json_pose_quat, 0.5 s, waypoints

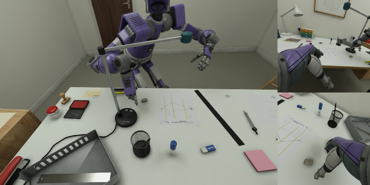R 337 -384 81, -14 35 -92, 74 -58 -33, 62, tips 15 -6 124, 15 99 125, 7 43 74, -10 40 66. L 405 92 125, -30 -65 -70, -83 54 -14, 96, tips 15 12 123, 21 -106 124, 4 -106 125, -13 -107 122. Camera 817 -687 602, -62 42 -66, 61 78 -8
{"right": {"position": [0.337, -0.384, 0.081], "rotation": [0.194, -0.888, -0.417, -0.011], "gripper": 0.062, "thumb": [0.015, -0.006, 0.124], "index": [0.015, 0.099, 0.125], "middle": [0.007, 0.043, 0.074], "ring": [-0.010, 0.040, 0.066]}, "left": {"position": [0.405, 0.092, 0.125], "rotation": [0.305, 0.416, -0.822, 0.241], "gripper": 0.096, "thumb": [0.015, 0.012, 0.123], "index": [0.021, -0.106, 0.124], "middle": [0.004, -0.106, 0.125], "ring": [-0.013, -0.107, 0.122]}}

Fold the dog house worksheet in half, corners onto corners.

{"right": {"position": [0.427, -0.298, 0.059], "rotation": [0.065, -0.911, -0.402, -0.066], "middle": [0.007, 0.043, 0.073], "ring": [-0.010, 0.040, 0.065]}}
